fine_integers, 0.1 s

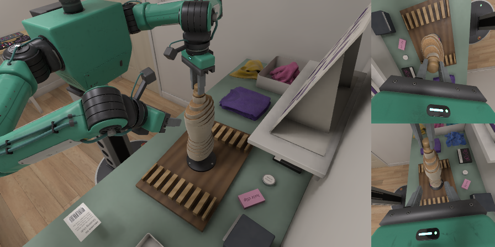R 619 -171 393, 1 74 -67, 100 0 0, 59. L 618 -12 396, -1 -2 -100, -90 44 -1, 28. Base. Camera 931 -479 776, -46 57 -69, 82 57 -7
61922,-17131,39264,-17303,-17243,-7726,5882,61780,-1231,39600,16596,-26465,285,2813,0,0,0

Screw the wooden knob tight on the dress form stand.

61927,-16984,39289,-17312,-17254,-7715,5882,61958,-547,39425,9795,-29811,157,1815,28,-2,-2
